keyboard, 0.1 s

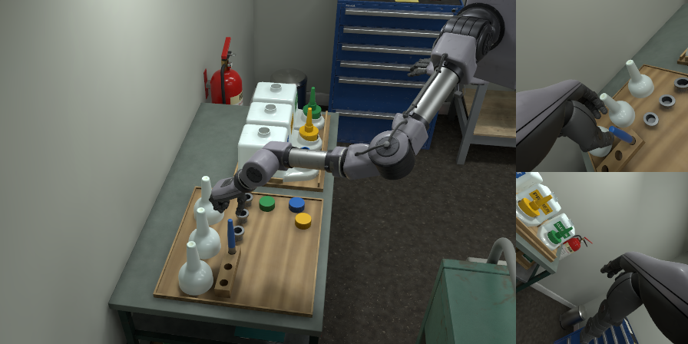R 619 999 1750, -23 77 60, -81 -49 33, 96, tips 15 -12 123, 26 105 124, 5 106 125, -16 106 122, -40 102 103. L -93 1016 1073, 1 100 1, 91 0 -41, 33, tips 15 -22 125, 23 -71 126, 5 -71 125, -11 -40 66, -27 -38 60. Base. Camera 1234, -1 63 77, 100 1 0

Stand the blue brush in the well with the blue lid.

L> s1
